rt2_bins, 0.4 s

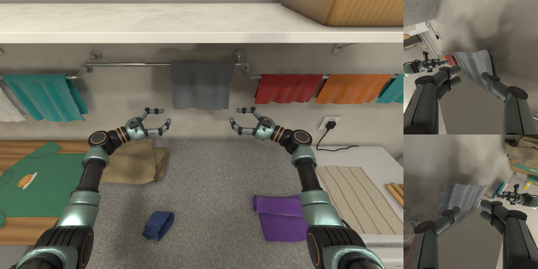R 702 -138 451, 55 83 7, -74 53 -41, 36, tips 0 -27 146, 12 26 146, -12 26 146. L 703 148 448, 56 -83 7, 74 53 42, 36, tips 0 27 145, 12 -26 147, -12 -26 147. Base. Head 0 43. Camera 138 0 883, 73 0 -68, 0 -100 0

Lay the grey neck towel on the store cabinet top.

0 128 127 128 132 133 128 182 128 128 128 128 128 128 128 128 128 128 128 129 122 133 128 181 128 128 128 128 128 128 128 128 128 128 128 128 128 128
